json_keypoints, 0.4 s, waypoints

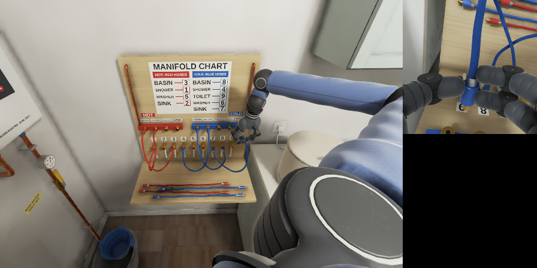R 459 -807 335, 15 -10 -98, 61 79 1, 10, tips 0 -16 158, 15 15 160, -15 16 160. Base. Head -48 37. Camera 110 -77 965, 53 -59 -60, -74 -67 0
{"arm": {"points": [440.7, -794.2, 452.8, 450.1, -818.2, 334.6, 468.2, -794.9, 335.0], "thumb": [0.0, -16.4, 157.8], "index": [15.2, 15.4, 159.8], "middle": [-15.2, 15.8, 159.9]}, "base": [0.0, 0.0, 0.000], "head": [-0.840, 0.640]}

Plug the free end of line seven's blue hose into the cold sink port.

{"arm": {"points": [486.1, -858.5, 430.0, 497.3, -879.9, 312.0, 509.7, -864.3, 312.0], "thumb": [0.0, -3.5, 150.6], "index": [15.2, 4.0, 154.4], "middle": [-15.2, 4.2, 154.0]}, "base": [-0.2, 0.2, 0.000], "head": [-0.833, 0.641]}
